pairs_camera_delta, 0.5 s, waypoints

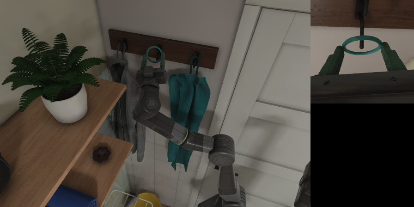R -5 -189 877, 9 -90 44, -95 5 30, 65. Camera 2275, 0 -71 -70

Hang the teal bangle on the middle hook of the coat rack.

position x=+6 y=-18 z=+35 rotation rx=-4.6 ry=-0.9 rz=+1.0 grip=-10
